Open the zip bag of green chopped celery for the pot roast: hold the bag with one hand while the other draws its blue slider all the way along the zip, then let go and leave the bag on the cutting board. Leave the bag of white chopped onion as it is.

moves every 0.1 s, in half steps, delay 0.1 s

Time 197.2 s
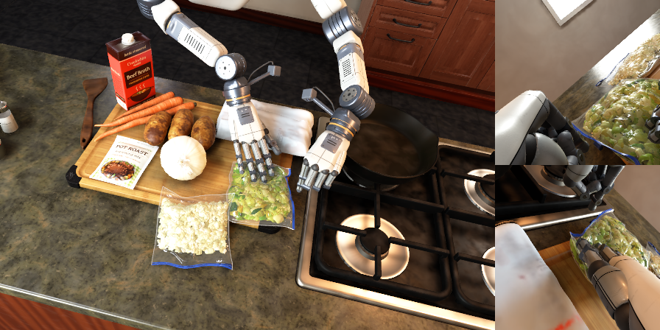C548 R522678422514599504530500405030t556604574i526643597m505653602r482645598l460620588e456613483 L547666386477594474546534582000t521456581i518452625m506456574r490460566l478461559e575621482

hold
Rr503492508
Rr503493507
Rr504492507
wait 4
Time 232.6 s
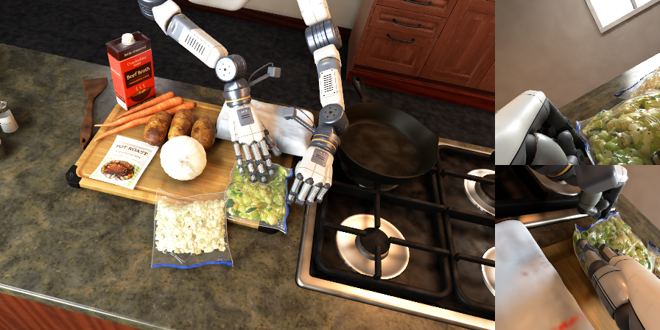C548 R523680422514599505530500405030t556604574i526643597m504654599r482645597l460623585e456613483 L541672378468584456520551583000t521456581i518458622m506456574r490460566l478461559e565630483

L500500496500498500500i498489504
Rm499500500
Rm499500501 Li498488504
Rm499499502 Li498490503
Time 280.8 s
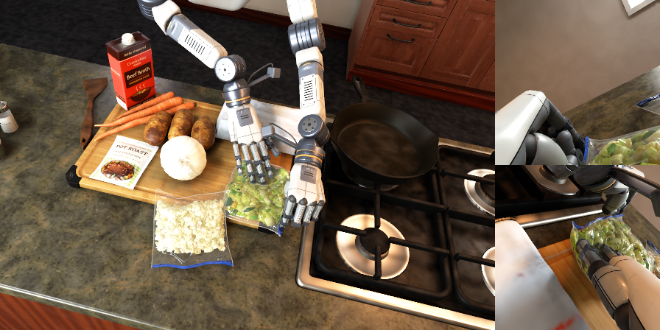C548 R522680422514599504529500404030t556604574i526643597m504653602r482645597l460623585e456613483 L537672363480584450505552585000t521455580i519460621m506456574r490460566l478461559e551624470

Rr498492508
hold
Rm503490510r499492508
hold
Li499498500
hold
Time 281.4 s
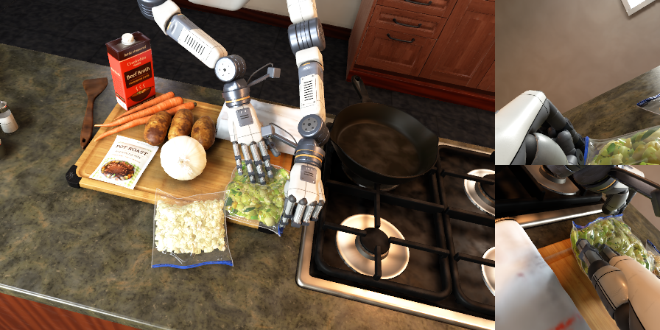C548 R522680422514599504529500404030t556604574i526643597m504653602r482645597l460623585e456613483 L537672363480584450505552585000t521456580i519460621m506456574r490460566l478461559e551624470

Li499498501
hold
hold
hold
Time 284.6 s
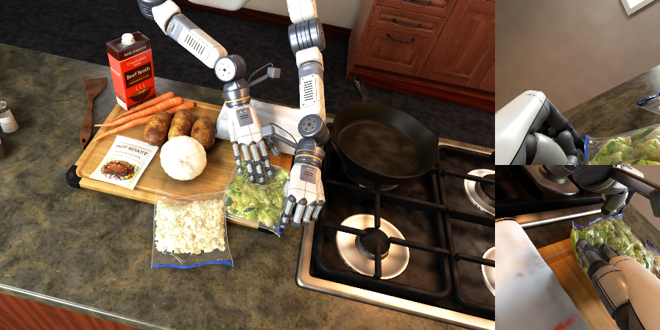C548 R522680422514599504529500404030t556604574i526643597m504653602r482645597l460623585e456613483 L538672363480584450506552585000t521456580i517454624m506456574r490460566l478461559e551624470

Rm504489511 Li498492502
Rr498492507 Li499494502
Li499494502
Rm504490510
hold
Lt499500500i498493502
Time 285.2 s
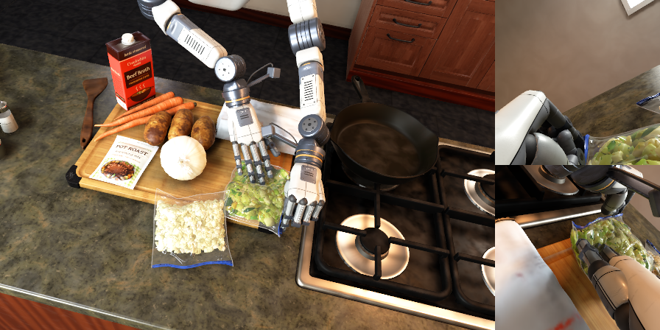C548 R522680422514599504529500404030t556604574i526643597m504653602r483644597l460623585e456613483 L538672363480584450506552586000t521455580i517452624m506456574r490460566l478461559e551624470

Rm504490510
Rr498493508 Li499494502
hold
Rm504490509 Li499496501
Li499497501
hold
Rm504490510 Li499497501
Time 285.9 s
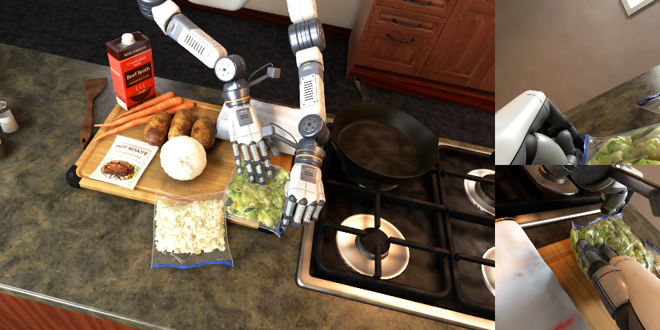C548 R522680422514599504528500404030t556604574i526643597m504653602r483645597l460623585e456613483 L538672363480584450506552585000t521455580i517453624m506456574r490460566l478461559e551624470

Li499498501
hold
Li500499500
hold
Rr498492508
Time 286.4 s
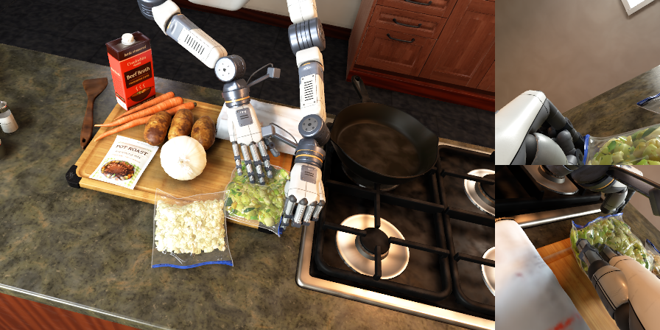C548 R522680422514599504528500404030t556604574i526643597m504653602r482645597l460623585e456613483 L538672363480584450505552585000t521455580i518455623m506456574r490460566l478461559e551624470

Li499499501
Li499498501
Li500500501
hold
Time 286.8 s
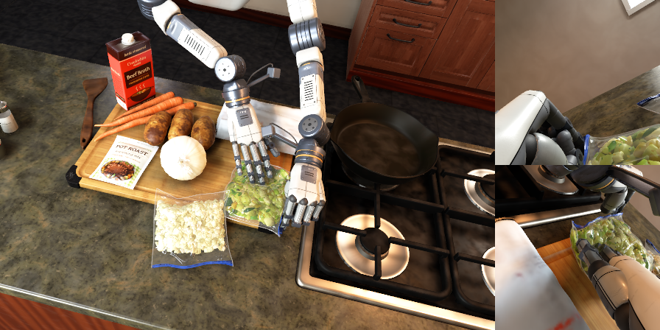C548 R522680421514599504528500404030t556604574i526643597m504653602r482645597l460623585e456613483 L538672363480584450505552585000t521455580i518456623m506456574r490460566l478461559e551624470

Li500498500
hold
hold
Rm504490511
Rr497492508
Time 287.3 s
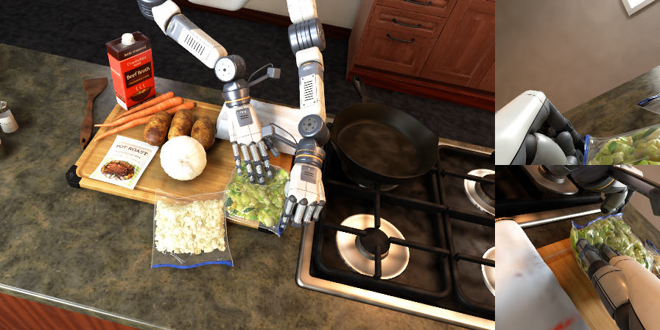C548 R522680421514599504528500404030t556604574i526643597m504654602r482645597l460623585e456613483 L538672363480584450505552585000t520456580i518456623m506456574r490460566l478461559e551624470

Rm504489511
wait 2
Li499497501
hold
Rm504490510r498492507 Li499496501
hold
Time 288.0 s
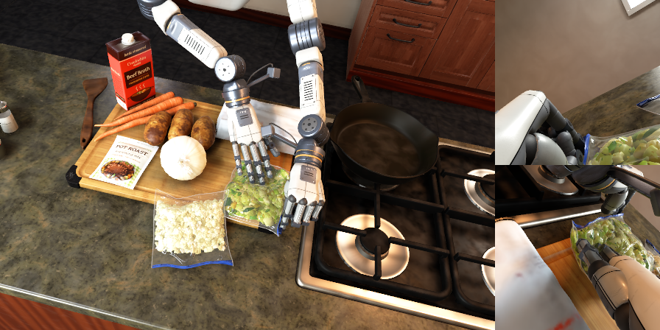C548 R522680421514599504528500404030t556604574i526643597m504653602r482645597l460623585e456613483 L537672363480584450505552585000t520456580i518455623m506456574r490460566l478461559e551624470

Li499496501
Rm504490509 Li499495502
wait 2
Li499494502
Rr498493508 Li499493502
hold
Rm504489511r498492509 Li499492502
hold
Li498492502
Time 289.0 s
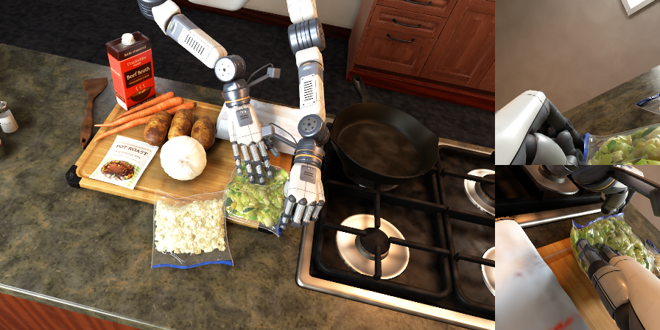C548 R522680421514599504528500404030t556604574i526643597m504653602r482645597l460623585e456613483 L537672363480584450505552585000t521456580i517454624m506456574r490460566l478461559e551624470

hold
Li498492502
Rr499492508 Li498491502
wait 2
Li498490503
Rr499491508
Rm504489511
hold
Li499495501
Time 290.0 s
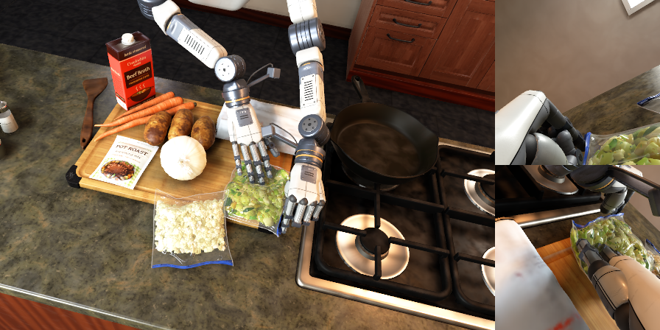C548 R522680421514599504528500404030t556604574i526643597m504653602r483645597l460623585e456613483 L538672363480584450505552585000t521456580i516446626m506456574r490460566l478461559e551624470

hold
Li500499500
Rr498492509 Li499500500
Rm504490511 Li500501500
Rr498492509 Li500502499
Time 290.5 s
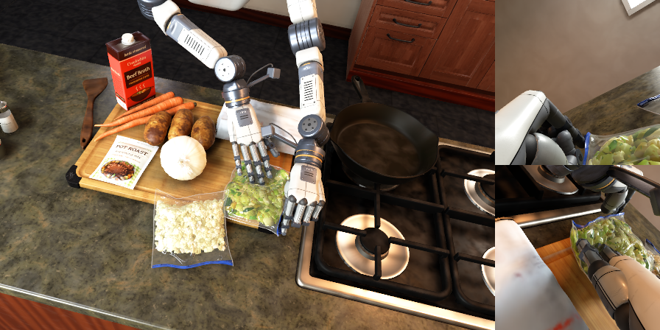C548 R522680421514599504528500404030t556604574i526643597m504653602r483645597l460623585e456613483 L537671363480584450505552585000t521456580i516445626m506456574r490460566l478461559e551624470

Li501506498
Rm504491509 Li501507498
Rm504490509
Li501506498
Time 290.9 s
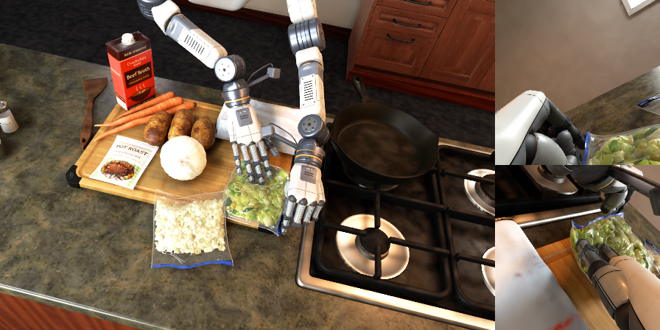C548 R522680421514599504528500404029t556604574i526643597m504653603r482645598l460623585e456613483 L538671363480584450505552585000t521456580i517448626m506456574r490460566l478461559e551624470

Rm504491508 Li501506498
Li500504499
Li500501500
Rr498491508 Li501504499
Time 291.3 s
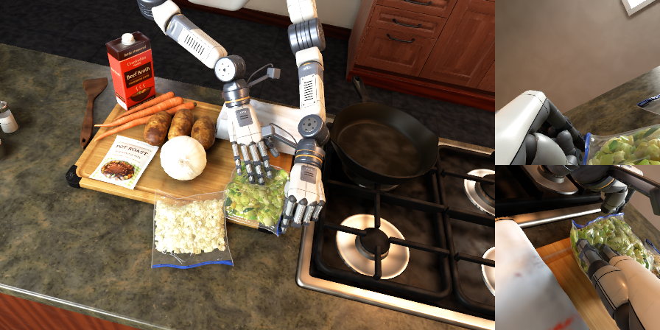C548 R522680421514599504528500404029t556604574i526643597m504653602r482645597l460623585e456613483 L538671363480584450505552585000t521456580i517451625m506456574r490460566l478461559e551624470

hold
Rm504492508
Li500504498
hold
Li501505498
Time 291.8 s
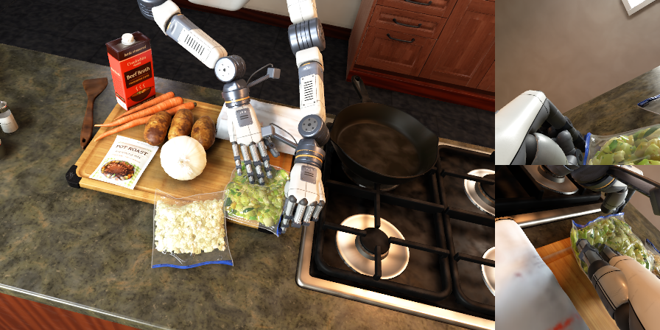C548 R522680421514599504528500404029t556604574i526643597m504653602r482645597l460623585e456613483 L538672363480584450505552585000t521456580i518455623m506456574r490460566l478461559e551624470

Rr499491509 Li500499501
hold
Li500499500
Rm505493508 Li499499500
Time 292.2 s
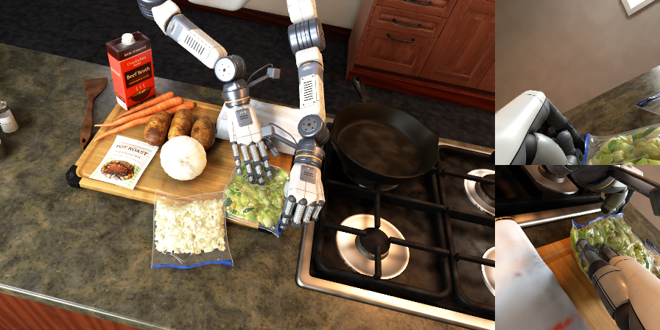C548 R522680421514599504528500404029t556604574i526643597m504653602r482645597l460623585e456613483 L537672363480584450505552585000t521456580i518455624m506456574r490460566l478461559e551624470

Li499500500
Li500501500
Li500501500
Rr499491510 Li499498501
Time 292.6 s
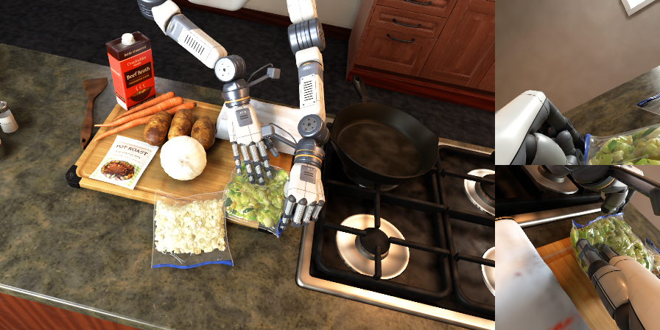C548 R522680421514599504528500404030t556604574i526643597m504653603r482645597l460623585e456613483 L537672363480584450505552585000t521456580i518455624m506456574r490460566l478461559e551624470

Li499497501
Rm505493507
Rr499490510 Li499497501
Li499497501
hold
Rr499490510 L500502496i499496501
Rm505493506 L500500492
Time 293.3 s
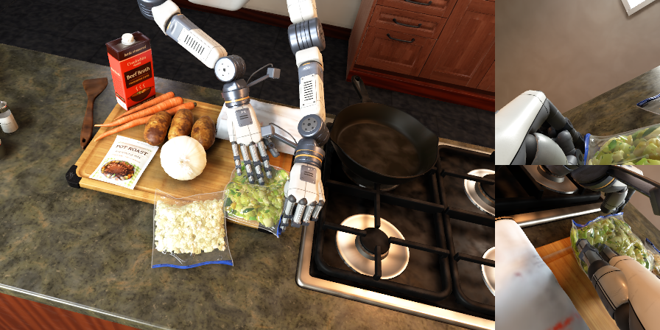C548 R522680421514599504528500404029t556604574i526643597m504653603r482645597l460623585e456613483 L538672363480584450505552585000t521456580i517453624m506456574r490460566l478461559e551623470

L498500488
L496500486
Rr499489510 L490502492
Li499496501
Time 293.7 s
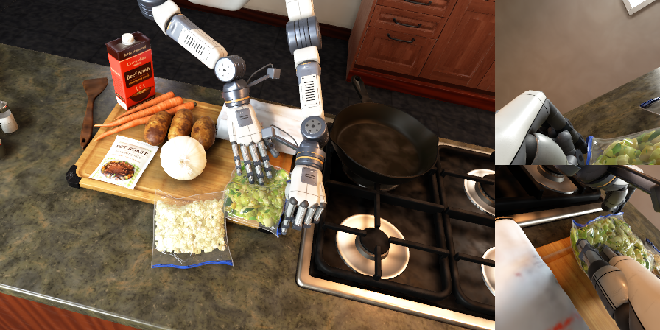C548 R522680421514599504528500404029t556604574i526643597m504653602r482645597l460623585e456613483 L538671361480584450505552585000t520456580i517453624m506456574r490460566l478461559e547620467

Li499495501
Rm505494506
Li499495502
hold
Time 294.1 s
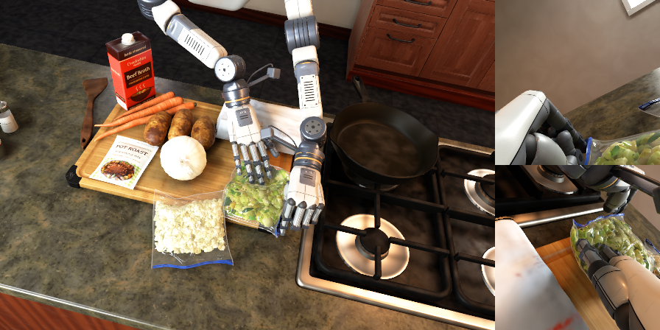C548 R522680421514599504528500404029t556604574i526643597m505653602r482645597l460623585e456613483 L537671361480584450505552585000t520456580i517452624m506456574r490460566l478461559e547620467

Rr499490510 L500502498i499497501
Rm504495506 Li499498501
hold
Li500501500
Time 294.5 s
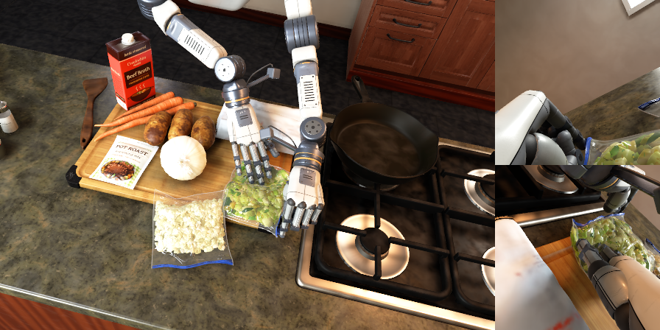C548 R522680421514599504528500404030t556604574i526643597m504653602r482645597l460623585e456613483 L537671361480584450505552585000t521456580i516448626m506456574r490460566l478461559e547620467

Rr499489511 Li500502499
Li500503499
Li500501500
Li500502500
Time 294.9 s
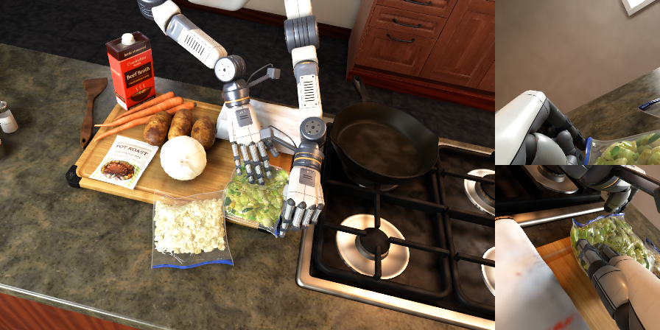C548 R522680422514599504528500404030t556604574i526643597m504653602r482645597l460623585e456613483 L537671361480584450505552585000t521456580i517449626m506456574r490460566l478461559e547620467

hold
Li500504499
Rr499489511 Li500503499
Rm505495506 Li500504499
Li500504499
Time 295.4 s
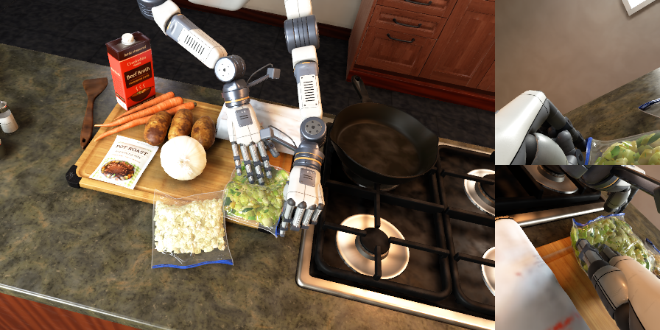C548 R522680421514599504528500404030t556604574i526643597m504653602r482645597l460623585e456613483 L537671361480584450505552585000t521456580i517451625m506456574r490460566l478461559e547620467

hold
hold
Rm505495505 Li500502499
Rr499488511
hold
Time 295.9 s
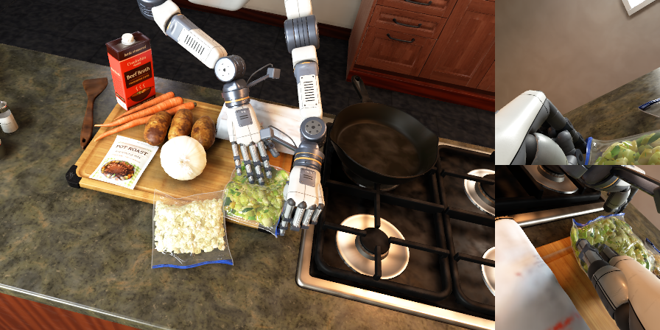C548 R522680421514599504528500404030t556604574i526643597m504653602r482645597l460623585e456613483 L537671361480584450505552585000t520456580i517454624m506456574r490460566l478461559e547620467

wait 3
Rr499489511 Li500499500
hold
Rm505495505
Li499498501
Rm505495505
hold
Li499498501
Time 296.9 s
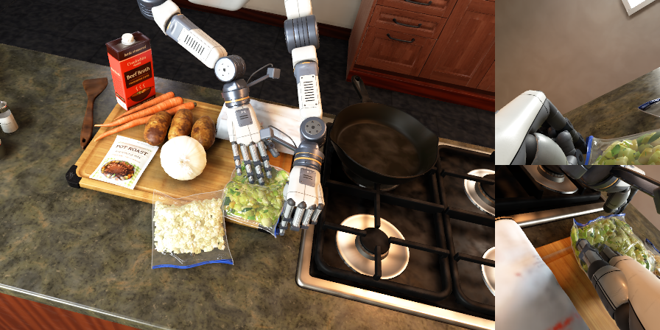C548 R522680421514599504528500404030t556604574i526643597m504654602r482645597l460623585e456613483 L537671361480584450505552585000t520456580i517453624m506456574r490460566l478461559e547620467

hold
hold
Rr499488511
hold
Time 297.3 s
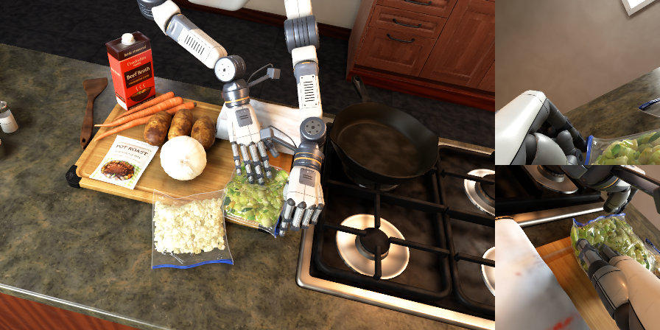C548 R522680421514599504528500404030t556604574i526643597m504653602r482645598l460623585e456613483 L537671361480584450505552585000t521456580i517451625m506456574r490460566l478461559e547620467

hold
Li500501500
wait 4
Rr499489511
hold
hold
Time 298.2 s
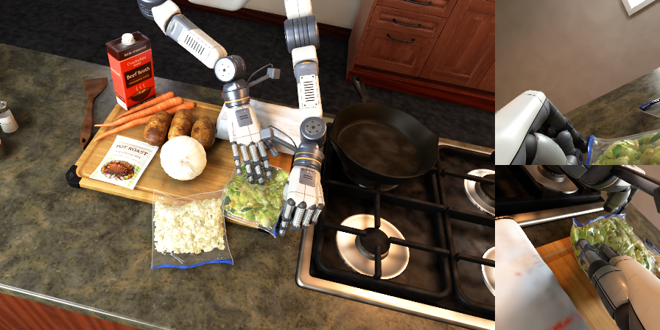C548 R522680421514599504528500404030t556604574i526643597m504653602r482645597l460623585e456613483 L537671361480584450505552585000t521456580i517452625m506456574r490460566l478461559e547620467

hold
hold
Li500499500
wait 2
Li499498501
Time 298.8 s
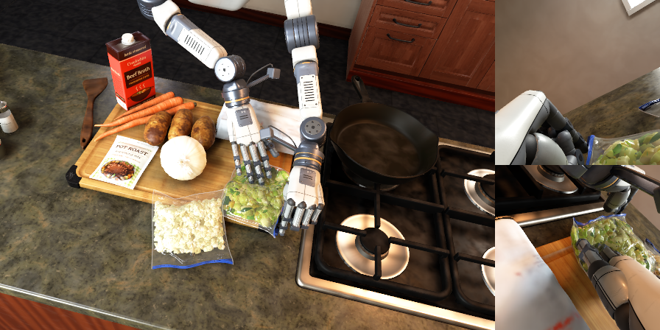C548 R522680421514599504528500404030t556604574i526643597m504653602r482645598l460623585e456613483 L537671361480584450505552585000t520456580i517453624m506456574r490460566l478461559e547620467

hold
hold
hold
Li500501500
hold
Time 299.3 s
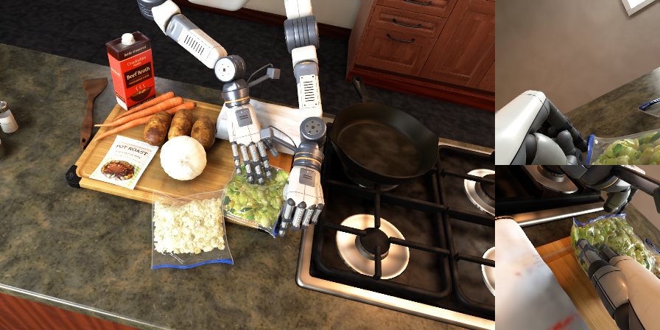C548 R522680421514599504528500404030t556604574i526643597m504653602r482645598l460623585e456613483 L537671361480584450505552585000t521456580i517451625m506456574r490460566l478461559e547620467

Rr499489510
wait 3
Li500499500
hold
Rr499489511
Li500498501
hold
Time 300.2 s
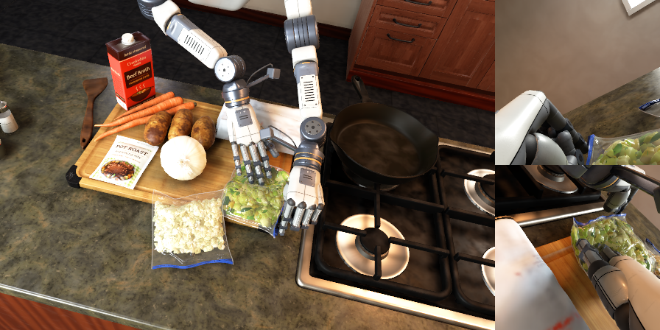C548 R522680421514599504528500404030t556604574i526643597m504653602r482645597l460623585e456613483 L537671361480584450505552585000t520456580i518454624m506456574r490460566l478461559e547620467

Li499497501
hold
Li499500500
Li500501500
hold
Rr499488511
Rm506495506
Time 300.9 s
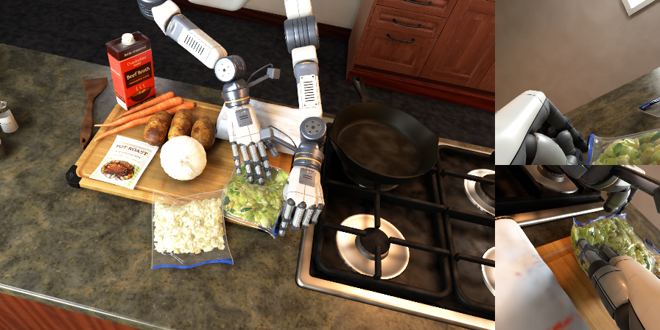C548 R522680421514599504528500404030t556604574i526643597m504653602r482645597l460623585e456613483 L537671361480584450505552585000t521456580i517452625m506456574r490460566l478461559e547620467

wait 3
Rm505494506
hold
Rr499489511
hold
Rm505494505
hold
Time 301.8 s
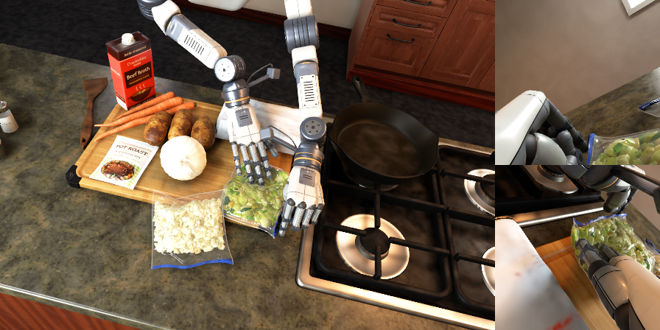C548 R522680421514599504528500404030t556604574i526643597m504653602r482645597l460623585e456613483 L537671361480584450505552585000t521456580i517452625m506456574r490460566l478461559e547620467

hold
hold
hold
Rm505494507
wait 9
Rm506494507
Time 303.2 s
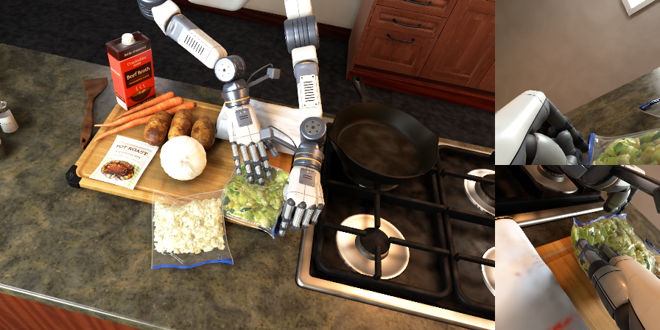C548 R522680421514599504528500404030t556604574i526643597m504654601r482645597l460623585e456613483 L537671361480584450505552585000t521456580i517452625m506456574r490460566l478461559e547620467

hold
L508502500
L518500502
L528492505
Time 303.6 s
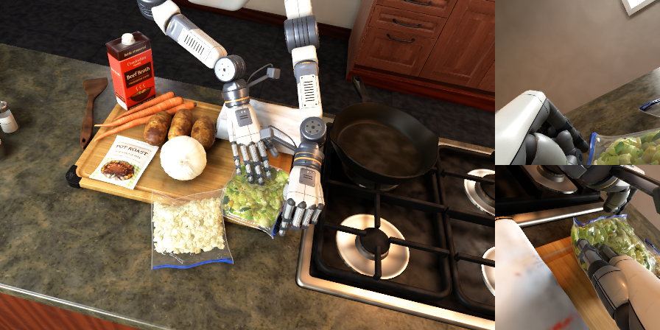C548 R521680421514599504528500404030t556604574i526643597m504654602r483645598l460623585e456613483 L538671361480584450505552585000t521456580i517452625m506456574r490460566l478461559e548620467

Rm505493507r498488510 L526484511
L520482517
L511480522
Rr498489510 L505478524
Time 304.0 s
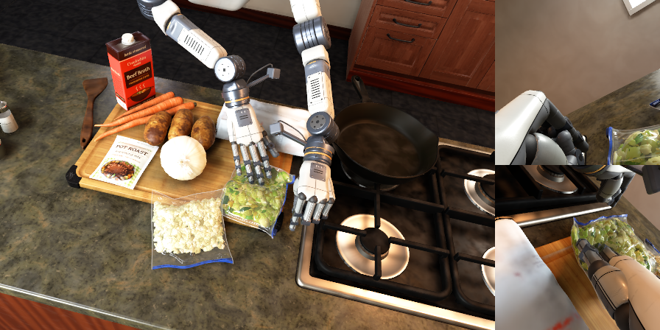C548 R522680421514599504528500404029t556604574i526643597m504653603r483644598l460623585e456613483 L542668364480584450506552585000t521456580i517452625m506456574r490460566l478461559e559624473

Rm506494506 L505478524502498502500
Rr498490510 L505478522
L504480518
Rm506494506 L504490510500500500500
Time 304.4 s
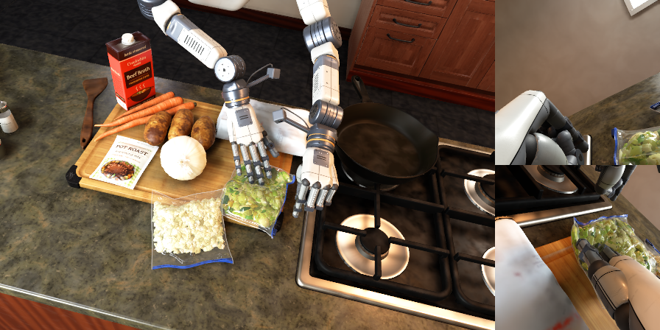C548 R522680421514599504528500404030t556604574i526643597m504653602r483644597l460623585e456613483 L543663369480585451505551586000t521456580i517452625m506456574r490460566l478461559e564628480

L502498502
Rm506494506
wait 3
Rr498490511
hold
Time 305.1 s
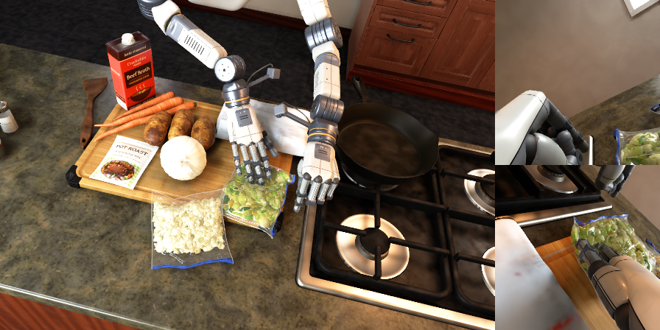C548 R522680421514599504528500404030t556604574i526643597m504653602r482645597l460623585e456613483 L543662370480585451505551586000t521456580i517452625m506456574r490460566l478461559e564628480

hold
Rr498490510
hold
hold
Rr498491509
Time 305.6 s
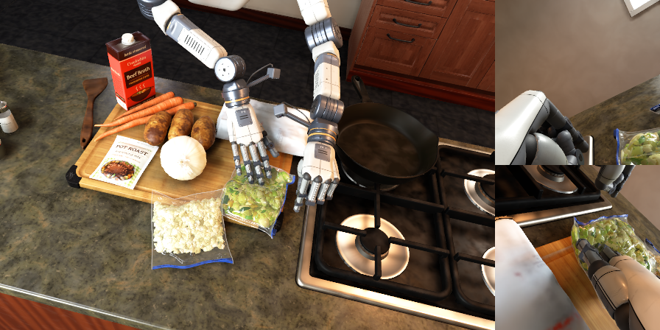C548 R522680421514599504528500404030t556604574i526643597m504654602r482645598l460623585e456613483 L543662370480584450505551586000t521456580i517452625m506456574r490460566l478461559e564628480

Rr498491508
Rr498490508
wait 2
Rr499490509
hold
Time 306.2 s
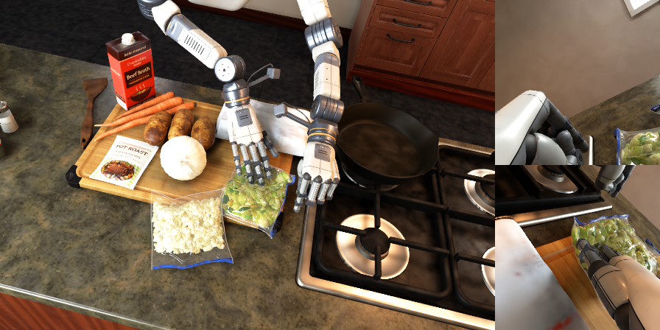C548 R522680421514599504528500404030t556604574i526643597m504654602r482645597l460623585e456613483 L543662370480584451505551586000t521456580i517452625m506456574r490460566l478461559e564628480

Rr499490510
hold
hold
hold
Rr499490510
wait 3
Rm506493507r498490511
hold
hold
Rr499490510
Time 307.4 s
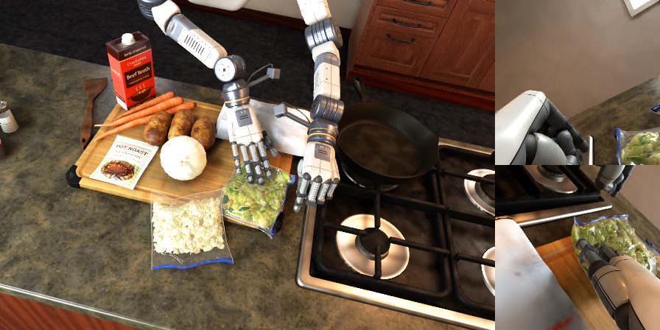C548 R521680421514599504528500404030t556604574i526643597m504653602r482645598l460623585e456613483 L543662370480584451505551586000t521456580i517452625m506456574r490460566l478461559e564628480

hold
hold
hold
Rr499490509
hold
hold
hold
hold
Rr498491509
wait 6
Rr499490510
hold
hold
hold
hold
hold
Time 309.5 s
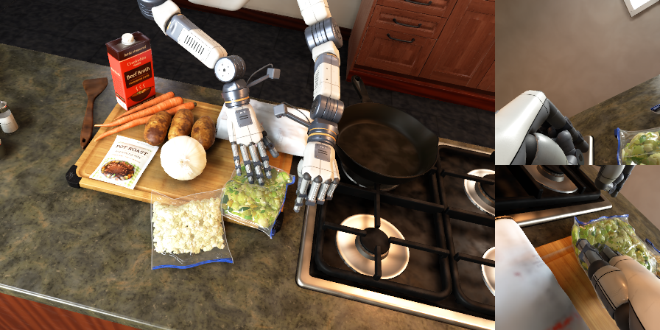C548 R521680421514599504528500404030t556604574i526643597m504654601r482645597l460623585e456613483 L543662370480584451505551586000t521456580i517452625m506456574r490460566l478461559e564628480

Rm506493508
hold
hold
hold
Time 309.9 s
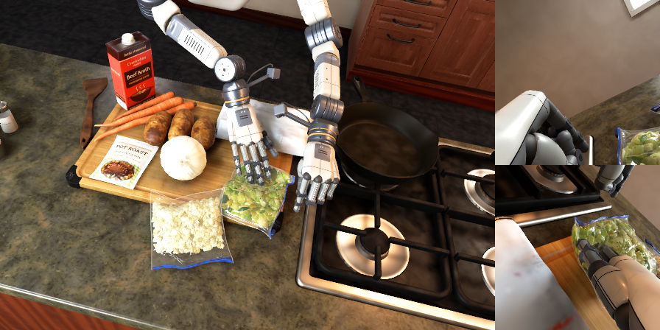C548 R521680421514599504528500404030t556604574i526643597m504654602r482645597l460623585e456613483 L543662370480584451505551586000t521456580i517452625m506456574r490460566l478461559e564628480

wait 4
Rm506492507
hold
hold
hold
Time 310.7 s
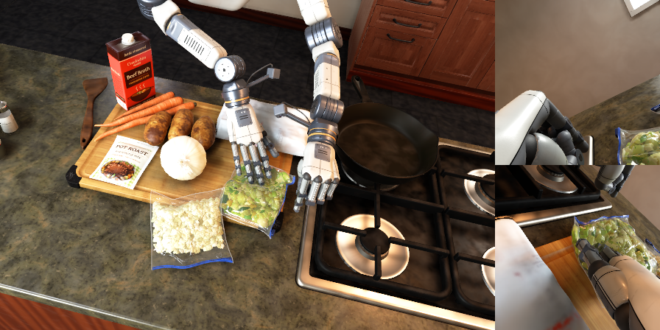C548 R521680421514599504528500404030t556604574i526643597m504654602r482645597l460623585e456613483 L543662370480584451505551586000t521456580i517452625m506456574r490460566l478461559e564628480

hold
hold
Rm505493508
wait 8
Rr498490510
Rm505492508
hold
hold
hold
Rm506492507
hold
hold
hold
hold
Rm506493508
hold
hold
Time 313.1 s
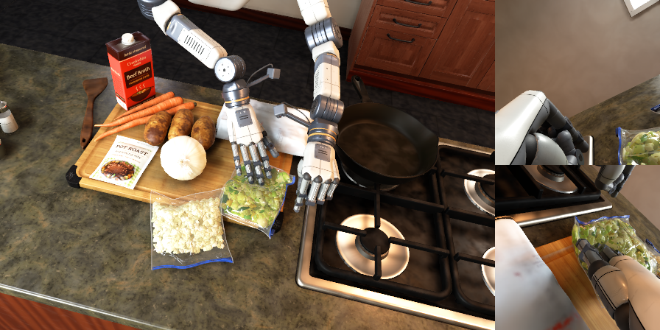C548 R522680421514599504528500404030t556604574i526643597m504653602r482645597l460623585e456613483 L543662370480584451505551586000t521456580i517452625m506456574r490460566l478461559e564628480

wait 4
Rr499489509
Rm507492508
hold
hold
